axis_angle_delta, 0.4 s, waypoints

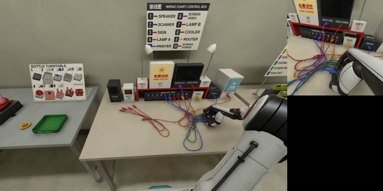R 524 -304 3, 1 48 -88, 100 -3 0, 4, tips 25 48 155, 26 82 157, 9 64 90, -14 60 80, -31 59 73. Base. Head -3 37. Camera 28 150 622, 80 -4 -60, -5 -100 0

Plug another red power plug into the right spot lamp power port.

position: 0.2 1.4 0.0; rotation: 0.68 -0.05 0.73 4.6; gripper: 0.0; thumb: 0.0 0.3 -0.1; index: 0.0 -0.4 -0.2; middle: 0.0 0.0 0.0; ring: 0.0 0.0 0.0; little: 0.1 0.0 0.1
base: 0.0 0.0 0.0
